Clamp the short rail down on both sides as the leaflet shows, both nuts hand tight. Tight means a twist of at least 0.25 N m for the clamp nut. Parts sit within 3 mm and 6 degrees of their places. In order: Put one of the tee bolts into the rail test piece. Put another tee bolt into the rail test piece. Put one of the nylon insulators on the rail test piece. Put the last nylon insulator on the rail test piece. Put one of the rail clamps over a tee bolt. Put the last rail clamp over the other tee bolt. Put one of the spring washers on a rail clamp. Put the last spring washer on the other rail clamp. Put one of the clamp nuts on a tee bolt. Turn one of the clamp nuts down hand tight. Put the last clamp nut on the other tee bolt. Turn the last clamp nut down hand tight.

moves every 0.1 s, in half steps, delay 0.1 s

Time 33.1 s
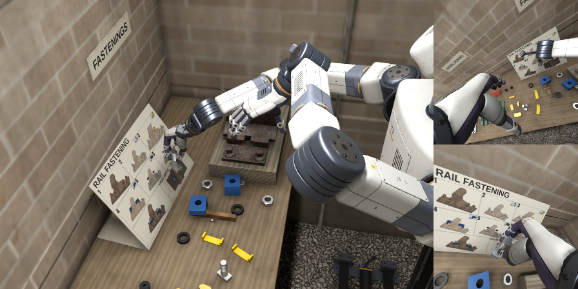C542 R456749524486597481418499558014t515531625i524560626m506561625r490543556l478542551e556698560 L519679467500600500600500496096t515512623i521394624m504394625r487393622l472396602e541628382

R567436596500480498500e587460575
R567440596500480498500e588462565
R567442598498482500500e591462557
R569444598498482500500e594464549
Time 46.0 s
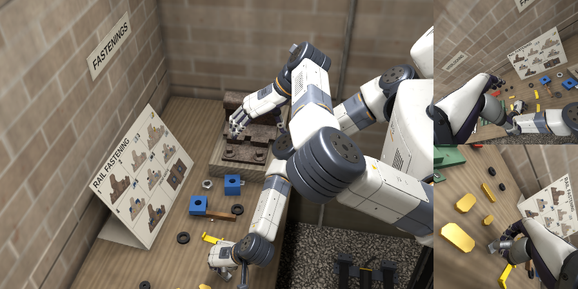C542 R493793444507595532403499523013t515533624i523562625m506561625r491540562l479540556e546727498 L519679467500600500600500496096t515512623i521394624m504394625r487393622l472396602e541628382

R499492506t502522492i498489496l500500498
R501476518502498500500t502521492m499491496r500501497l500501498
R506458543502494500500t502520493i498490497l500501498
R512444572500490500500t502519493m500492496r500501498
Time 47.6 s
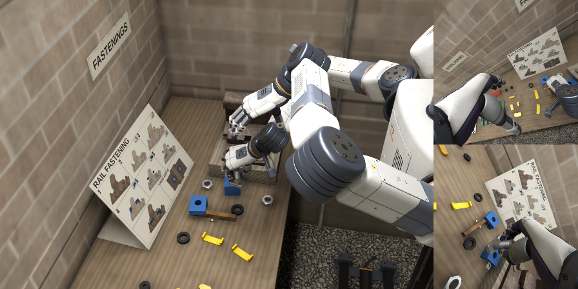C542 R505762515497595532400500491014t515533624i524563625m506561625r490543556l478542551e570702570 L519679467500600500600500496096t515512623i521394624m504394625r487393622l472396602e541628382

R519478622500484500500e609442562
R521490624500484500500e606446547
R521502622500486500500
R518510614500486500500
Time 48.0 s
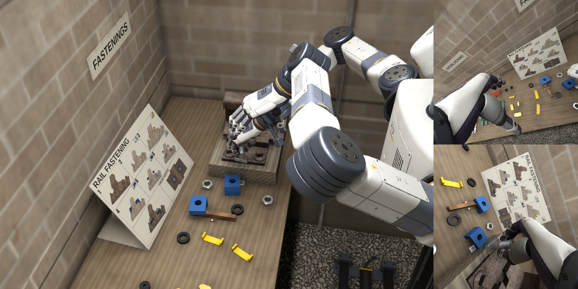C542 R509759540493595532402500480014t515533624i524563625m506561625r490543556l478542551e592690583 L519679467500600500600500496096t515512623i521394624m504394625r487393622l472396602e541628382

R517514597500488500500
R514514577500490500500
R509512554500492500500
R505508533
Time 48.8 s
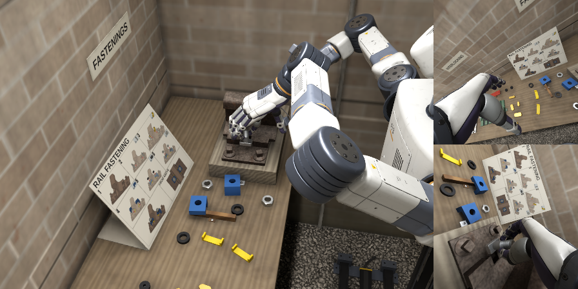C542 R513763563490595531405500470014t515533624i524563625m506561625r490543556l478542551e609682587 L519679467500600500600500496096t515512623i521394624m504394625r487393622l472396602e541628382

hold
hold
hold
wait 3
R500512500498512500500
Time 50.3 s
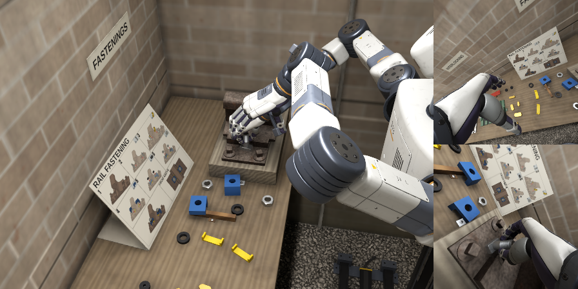C542 R513771565497595531400500490014t515533624i524563625m506561625r490543556l478542551e604686586 L519679467500600500600500496096t515512623i521394624m504394625r487393622l472396602e541628382

R498500512500498500500
R503498510500488500500
R505498511500478500500
R506500513500474500500
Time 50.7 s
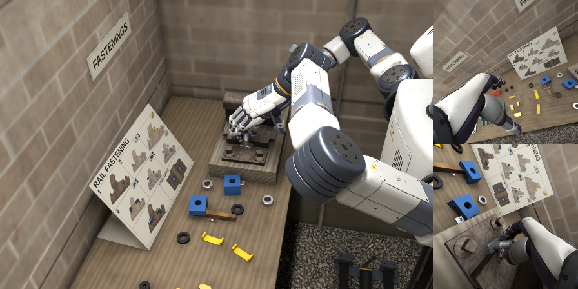C542 R514771567495595531401500485014t515533624i524562625m506561625r490543556l478542551e606685586 L519679467500600500600500496096t515512623i521394624m504394625r487393622l472396602e541628382

R506500513500476500500
R506498515500484500500
R504498517
R504500517
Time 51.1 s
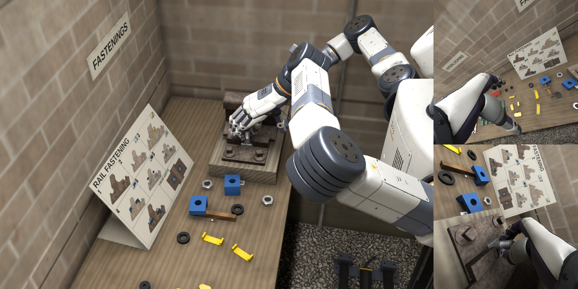C542 R514771570491595530404500471014t515533624i524562625m506561625r490543556l478542551e609683587 L519679467500600500600500496096t515512623i521394624m504394625r487393622l472396602e541628382

R504500515
R503500510
R501500506t500512496i499493498m500495498
Rt500504499i500498499m500498499
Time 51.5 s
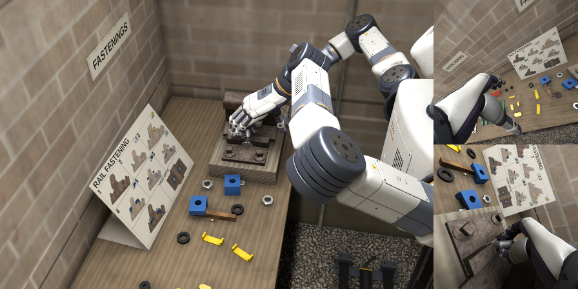C542 R515771573490595529404500471014t515533624i524563625m506561625r490543556l478542551e610682587 L519679467500600500600500496096t515512623i521394624m504394625r487393622l472396602e541628382

Rt500499500i500501500m500501500
Rt500497500i500503500m500503500
Rt500495500i499505500m500505500
Rt500492500i499507500m500507500r500498504l501498502
Rt500494500m500505500r500499503l500499503
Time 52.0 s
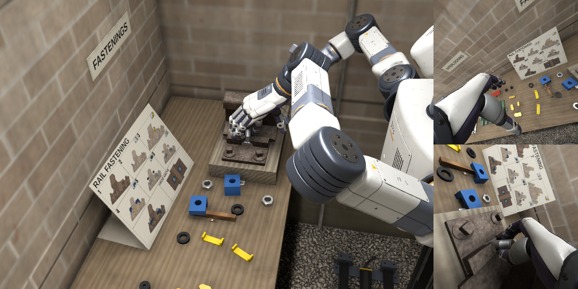C542 R515771573491595530404500471019t515531624i524566626m506564625r490543556l478542551e610682587 L519679467500600500600500496096t515512623i521394624m504394625r487393622l472396602e541628382

Ri500501500r500498507l500498506
Rl500499504
Ri500498500r500500504
Rr500500502l500500502
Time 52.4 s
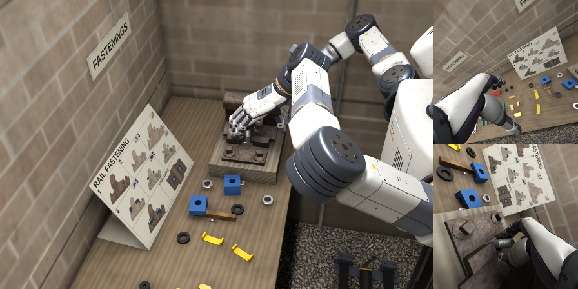C542 R515771573491595530404500471031t515524624i524570625m506570625r490540563l478540556e610682587 L519679467500600500600500496096t515512623i521394624m504394625r487393622l472396602e541628382

Rr500500502
hold
Rl501500501
R500488498r500500501
R499466496
R494446485500504500500
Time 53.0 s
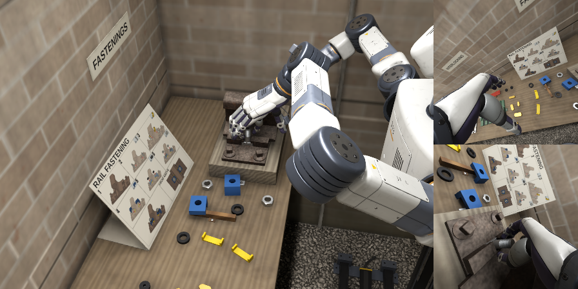C542 R515770573491595530404500471030t515524624i524569626m506570625r490540566l479539559e610682587 L519679467500600500600500496096t515512623i521394624m504394625r487393622l472396602e541628382

R490436468502508500500
R483444445504512501500
R475460422506516503500
R465482400508520501500
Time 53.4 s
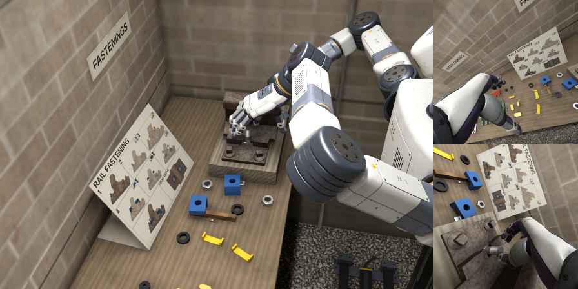C542 R514760569492595531403500474030t515524624i524569626m506570625r490540566l479539559e611681587 L519679467500600500600500496096t515512623i521394624m504394625r487393622l472396602e541628382

R459502385508522501500e394546477
R458518379508524501500e374554462
R458530379510524501500
R462540380510526499500
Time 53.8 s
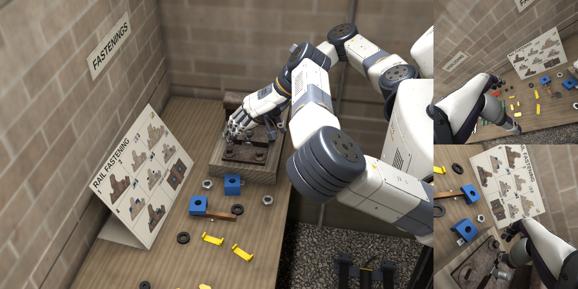C542 R506758545496593537400500491030t515524624i524569626m506570625r490540566l479539559e591689583 L519679467500600500600500496096t515512623i521394624m504394625r487393622l472396602e541628382

R462544382510524499500
R462548384510524499500e385566397
R464552384508524499500e395560384
R464554384508524499500e410558376
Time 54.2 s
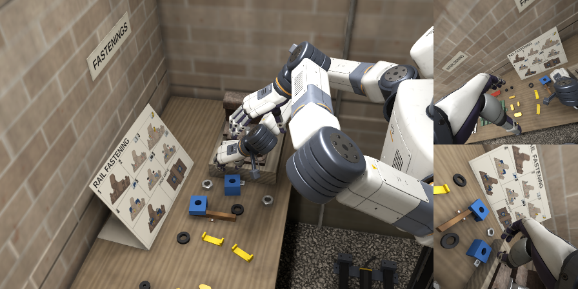C542 R497767521504590543400500509030t515524624i524569626m506570625r490540566l479540559e565704566 L519679467500600500600500496096t515512623i521394624m504394625r487393622l472396602e541628382

R463556386508522499500e424556366
R463554386508522499500e435550358
R465550390508520499500e449542356
R469544403508518499500e464532366
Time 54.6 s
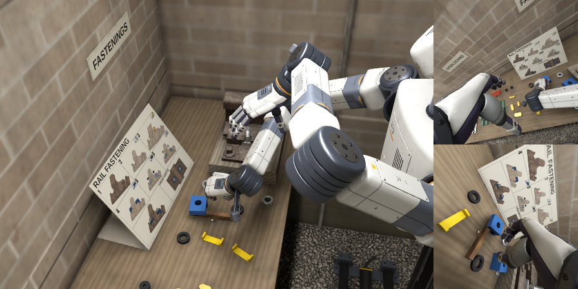C542 R490778497512587547403500526030t515524624i524569626m506570625r490540566l479540559e548715539 L519679467500600500600500496096t515512623i521394624m504394625r487393622l472396602e541628382

R475534422506516499500
R481524445504512499500
R489514464
R493508481500504500500
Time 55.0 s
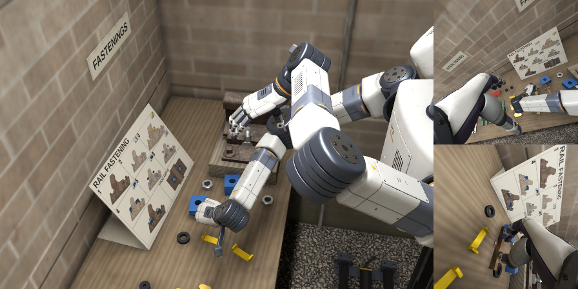C542 R484785481520585549407500537030t515524624i524569626m506570625r490540566l479540559e543721515 L519679467500600500600500496096t515512623i521394624m504394625r487393622l472396602e541628382

R495504489
R497502494
hold
hold
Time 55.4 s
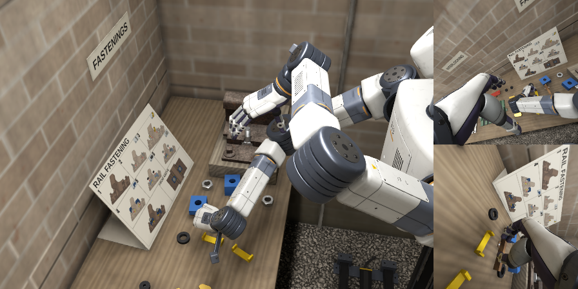C542 R483787477521585549408500539030t515524624i524569626m506570625r490540566l479540559e542721510 L519679467500600500600500496096t515512623i521394624m504394625r487393622l472396602e541628382

hold
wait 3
R500500502
hold
hold
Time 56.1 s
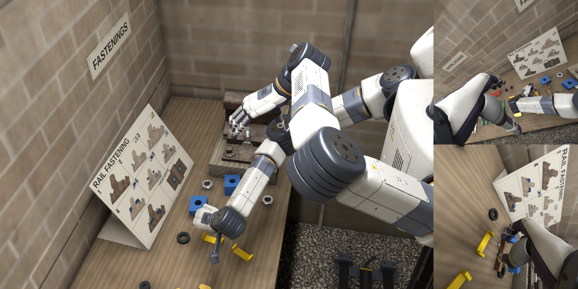C542 R483787477521585549408500539030t515524624i524569626m506570625r490540566l479540559e542721510 L519679467500600500600500496096t515512623i521394624m504394625r487393622l472396602e541628382

hold
Rt500499500i500502500m500499500
Rt500492502i499511502m499492496
Rt499479502i496522502m499481479
Rt500473500i496529499m499476460
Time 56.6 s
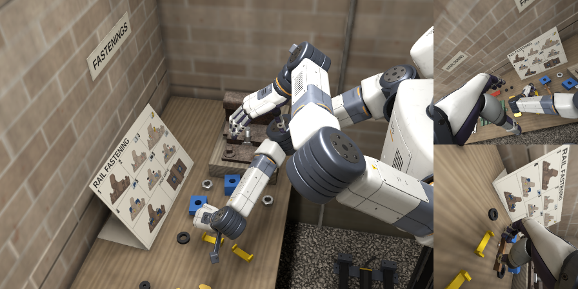C542 R483787478521585549408500539037t515519626i523577627m506564622r490540566l479540559e542721510 L519679467500600500600500496096t515512623i521394624m504394625r487393622l472396602e541628382

Rt500473497i494524496m500485459
Rm500496477
Ri496505498m501499490
Rm501500495
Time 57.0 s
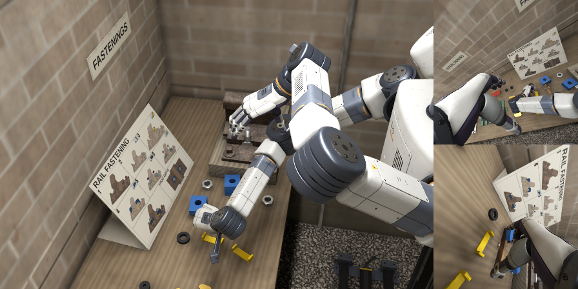C542 R483787478521585549408500539070t515489623i517605624m505544578r490540566l479540559e542721510 L519679467500600500600500496096t515512623i521394624m504394625r487393622l472396602e541628382

hold
R498508500t500508501i500496501
R498520502
R500530502i500495501
